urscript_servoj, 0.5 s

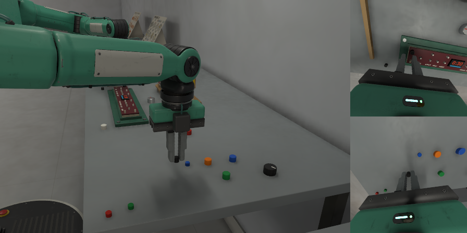R joints 79 74 -89 100 -94 81 -63, 535 -482 857, 0 1 -100, 100 0 0, 12. L joints 71 50 -79 119 77 -92 68, 489 207 868, 0 0 -100, 0 -100 0, 18. Torso joints 592. Base. Camera 374 -1029 1179, 26 89 -37, 96 -28 0
servoj([1.3724, 1.2911, -1.5499, 1.7524, -1.6472, 1.4087, -1.0999]) # right
rq_move(227) # right
servoj([1.2374, 0.8744, -1.3846, 2.0835, 1.3497, -1.6081, 1.1839]) # left
rq_move(214) # left
set_torso([0.592])
set_base([0.000, 0.000, 0.0000])

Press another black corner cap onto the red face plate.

servoj([1.4090, 1.1812, -1.5608, 1.9714, -1.6776, 1.4609, -0.7704]) # right
rq_move(255) # right
servoj([1.1742, 1.1499, -1.4189, 2.2836, 1.3110, -1.5157, 1.1282]) # left
rq_move(183) # left
set_base([0.000, 0.000, -0.0004])
